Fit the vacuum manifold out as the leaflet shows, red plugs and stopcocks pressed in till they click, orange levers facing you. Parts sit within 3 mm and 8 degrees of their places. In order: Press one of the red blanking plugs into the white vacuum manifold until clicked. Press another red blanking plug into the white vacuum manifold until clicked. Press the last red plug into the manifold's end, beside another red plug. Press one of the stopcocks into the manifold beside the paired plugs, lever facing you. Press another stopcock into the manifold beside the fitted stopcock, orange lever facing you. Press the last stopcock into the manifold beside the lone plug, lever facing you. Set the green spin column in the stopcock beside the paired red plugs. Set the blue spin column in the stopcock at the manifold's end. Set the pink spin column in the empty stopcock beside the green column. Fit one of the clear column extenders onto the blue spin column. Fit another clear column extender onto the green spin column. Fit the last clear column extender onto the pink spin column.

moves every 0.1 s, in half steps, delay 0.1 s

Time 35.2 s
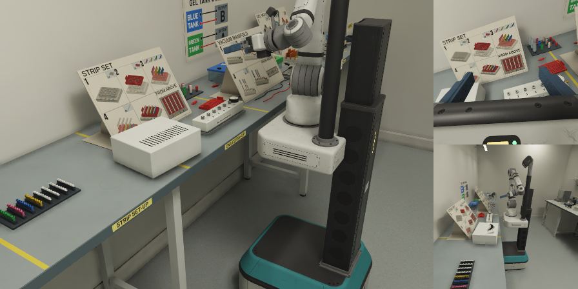C525 R514574588424533555563517576110e589509632

hold
B500500502
B500500507
B500500514
B500500525
B500500535
B501500544
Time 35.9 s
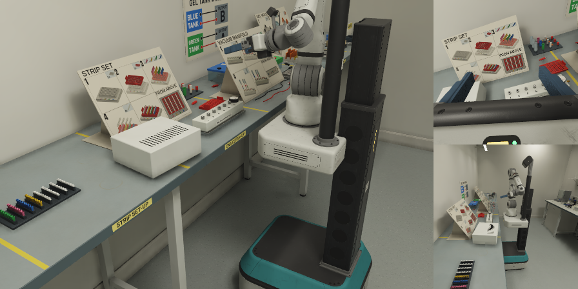C525 R514574587423533554561517577110e589509631

B500500553
R500500497 B500499561
B500499569
B501499578
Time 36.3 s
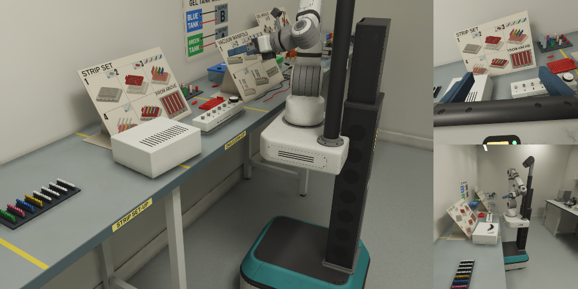C525 R516574579418533546553517583110e586509630

B501498585
B501498592
B501498599
B500497605
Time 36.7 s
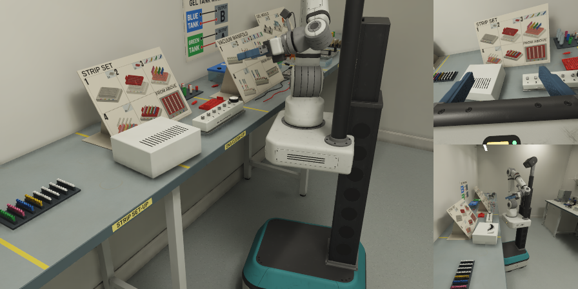C525 R521574566411533532539517590110e581509628

B500496611
R503500501500498500500 B501497616
B501496619
B500493620
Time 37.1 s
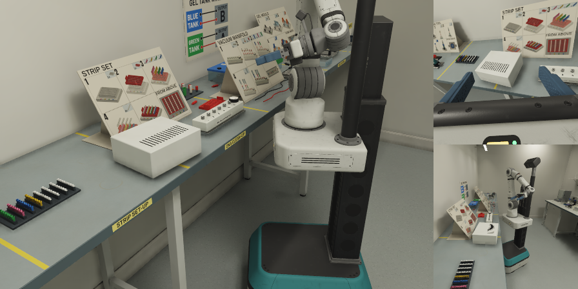C525 R531574550406534511518517597110e576509624

B503496624
B502494626
R500500500 B498488616
B500493608
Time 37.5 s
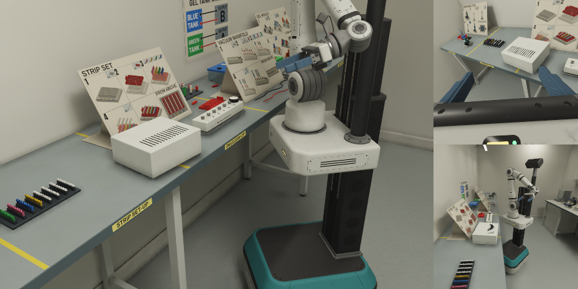C525 R547575533407534485490516598110e571509618

B501493606
B500487599
B502491598
B503491602
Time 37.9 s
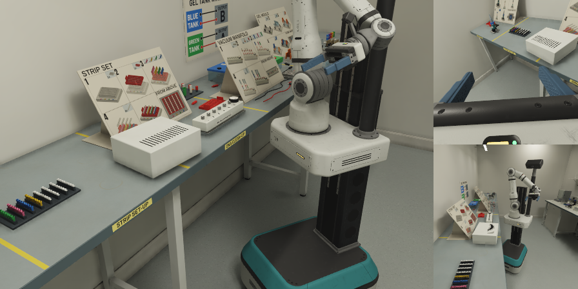C525 R568574527414533462466517593110e569509612

B501485592
B503487587
B504488587
B502483579
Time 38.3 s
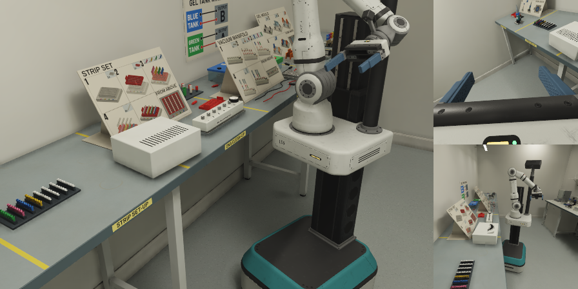C525 R587574521425533443445518582110e568509605

R497494517 B504485574
B506486571
B504482563
B504482559
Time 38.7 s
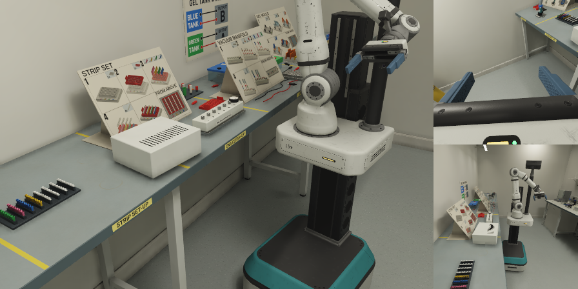C525 R602575519435534431432517572110e568509601

R500500500 B505483554
B503481546
B502481539
R499500501500502500500 B503481531
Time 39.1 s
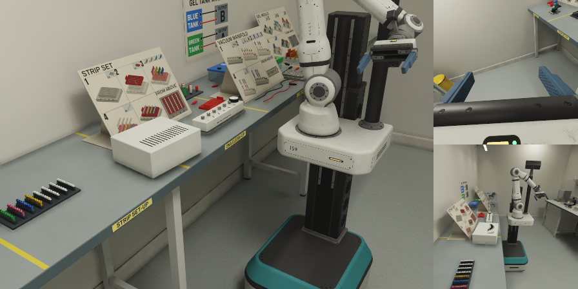C525 R610574521443534425425517564110e569509598

R500502494
hold
hold
hold
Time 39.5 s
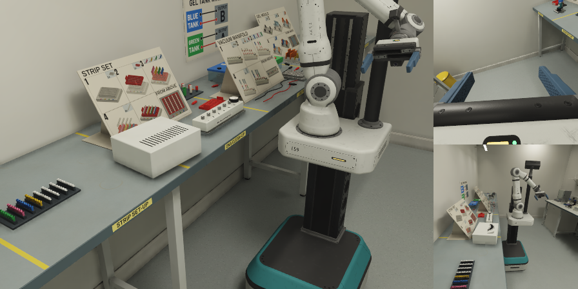C525 R613574521445534423424517562110e570509596

hold
hold
hold
hold
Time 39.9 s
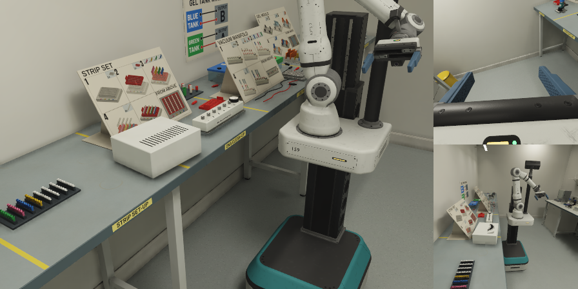C525 R614574521446534423423517562110e570509596

hold
B501500500
B505500499
B510500499
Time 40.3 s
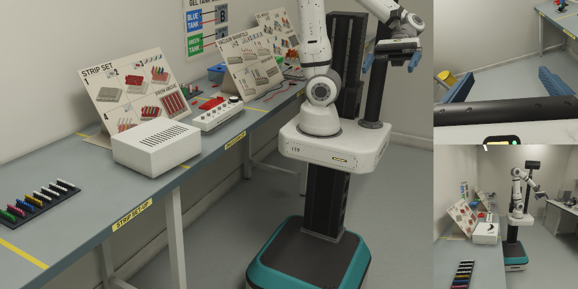C525 R614574521446533423423517561110e570509595

B516500498
B523500497
B529500497
B534500497
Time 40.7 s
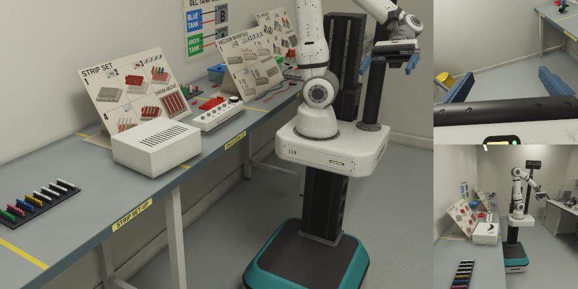C525 R609574514445533423423517562110e566509590

B540501497
B545501496
B549501495
B552501493
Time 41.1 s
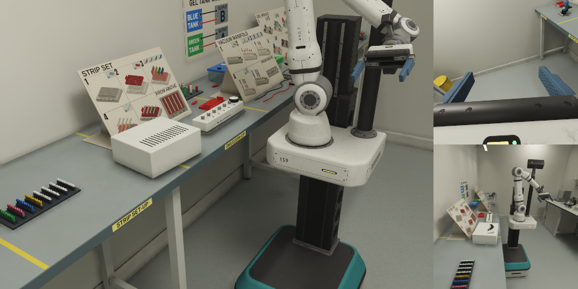C525 R599574499445534424424517563110e557509576

B555501492
B557501491
B559501490
B560500489
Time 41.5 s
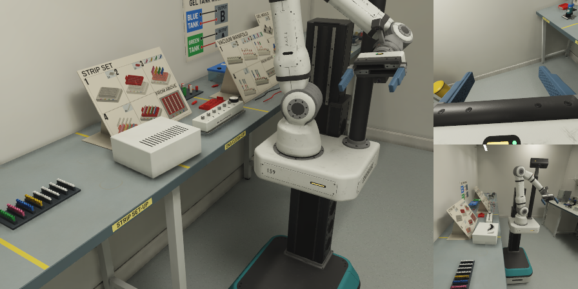C525 R584574479444534424425517563110e544509557

B560500489
B560500490
B559500491
B556500491
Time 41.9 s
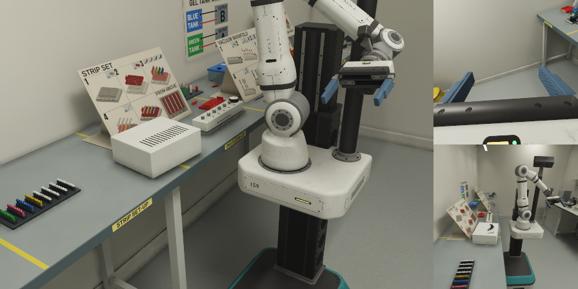C525 R568574458443534425426517565110e529509536

B553500491
B551500491
B547500491
B542500492
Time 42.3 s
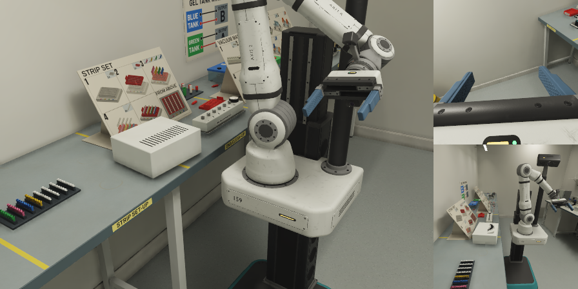C525 R554574439441534426427517566110e516509518

B537500492
B532499493
B527499494
B521499496
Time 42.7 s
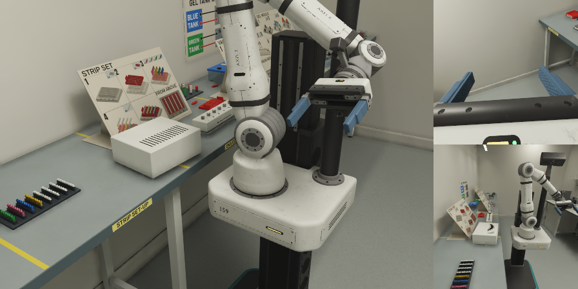C525 R544574426440534427428517567110e506509505

B514499497
B507499498
B502499493
B500499479
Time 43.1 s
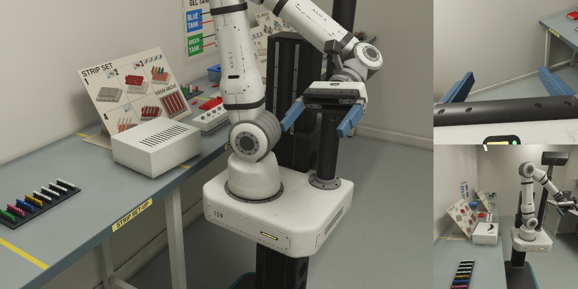C525 R541574422440534427428517567110e503509500

B500499460
B500499445
R497500500 B499499441
B499499449
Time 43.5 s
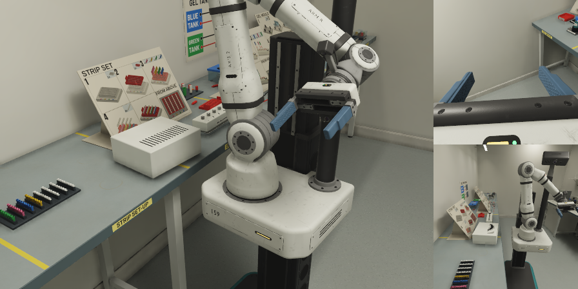C525 R534574421434534432434517573110e502509501

R500500500 B499500465
hold
B500500485
R502500501 B500500487
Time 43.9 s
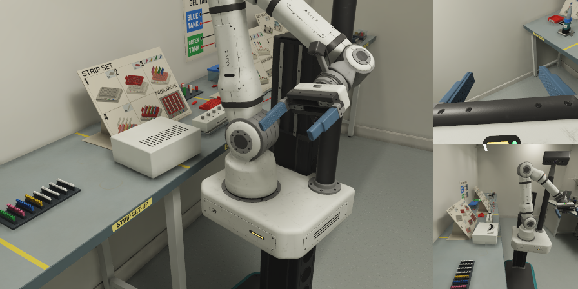C525 R529574422430534437438517577110e502509504

B500500488
B500500487
B500500486
B500501485
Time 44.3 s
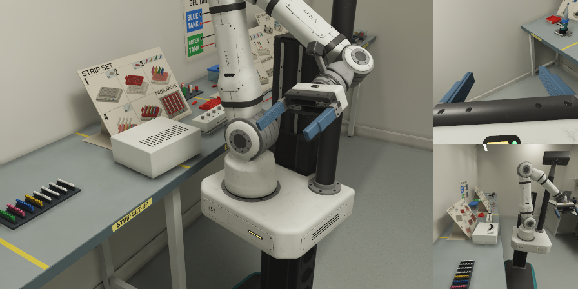C525 R527574422429534438440517578110e502509505

B500501483
B500501481
B500501480
B500501478
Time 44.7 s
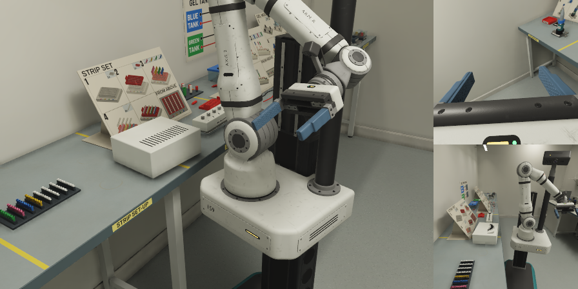C525 R525574422427534440442517580110e502509505

B500501476
B500501475
B500501474
B500502473
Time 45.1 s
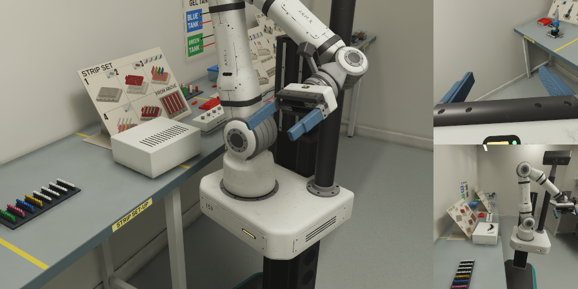C525 R521574422425534443446517582110e502509507

B500502472
B500502472
B500502472
B500502471
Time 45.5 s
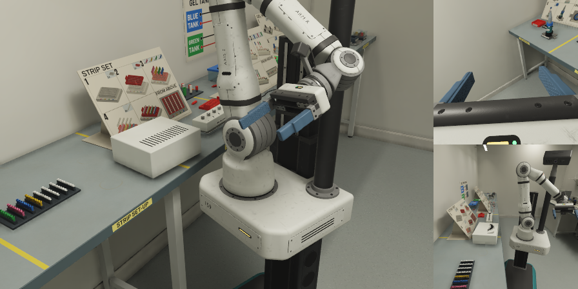C525 R517574423422534447450517585110e502509508

B500502471
B500503472
B500503472
B500503473
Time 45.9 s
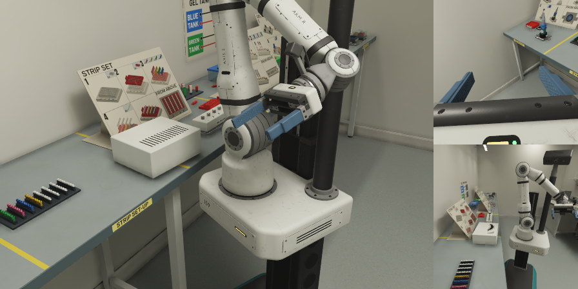C525 R513574424419534452455517587110e502509510

B500503474
B500503475
B500503476
B500503477
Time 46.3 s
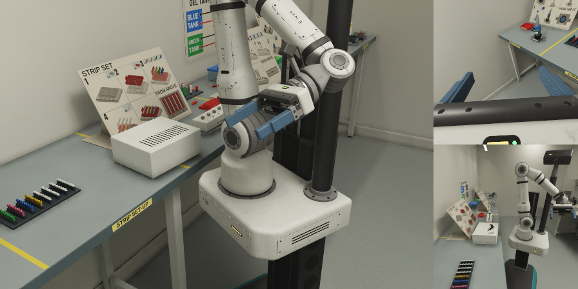C525 R509574425417534455459517590110e503509511

B500504478
B499504480
B499504482
B499504484
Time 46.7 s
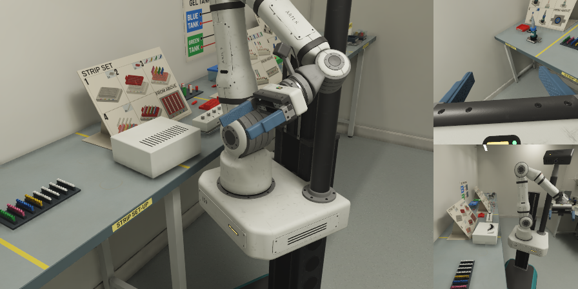C525 R506574426415534459462517591110e503509512

B499504486
B498504488
B498504491
B499504493
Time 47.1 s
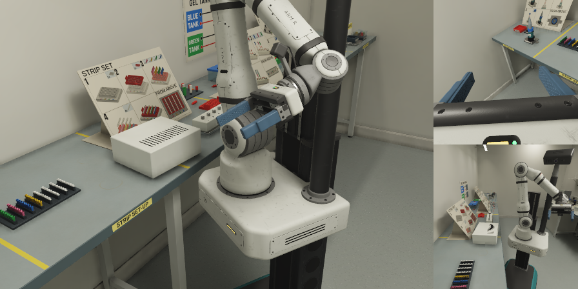C525 R504574427414534461464517592110e503509513

hold
hold
hold
hold
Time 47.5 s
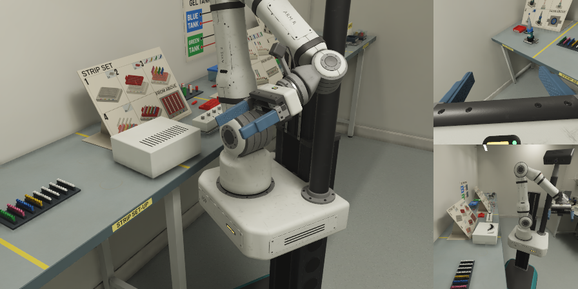C525 R504574427414534461465517592110e503509513

hold
B500500500
hold
hold
